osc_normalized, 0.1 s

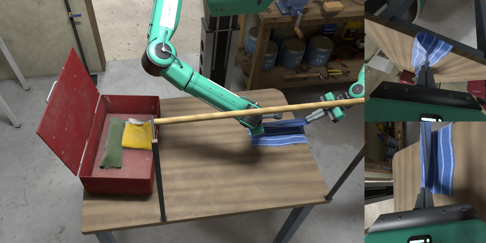R 502 11 86, -43 41 -80, 89 8 -44, 2. L 517 231 91, -9 -71 -69, 98 4 -17, 2. Base. Camera 1270 -420 1091, -63 10 -77, 16 99 0

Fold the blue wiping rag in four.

[0.046, -0.003, -0.048, -0.017, 0.053, 0.017, 0.95, 0.051, -0.003, -0.056, 0.012, 0.058, 0.056, 0.95, 0.000, 0.000, 0.000]
